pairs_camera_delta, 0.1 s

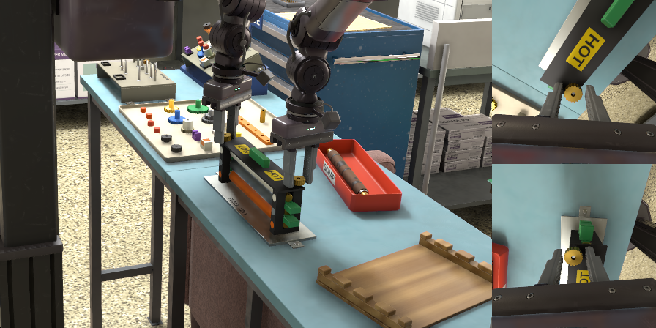R 98 27 1531, -6 92 38, -84 16 -52, 33. L -44 -61 1726, -6 93 38, -57 28 -77, 33. Base. Camera 706, 6 -93 -37

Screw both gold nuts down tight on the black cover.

R: position x=+0 y=+0 z=+1 rotation rx=+1.8 ry=-26.4 rz=-10.6 | L: position x=-1 y=+0 z=+1 rotation rx=+1.5 ry=-26.4 rz=-10.7 | base forward=+0 left=+0 turn_left=+0.0
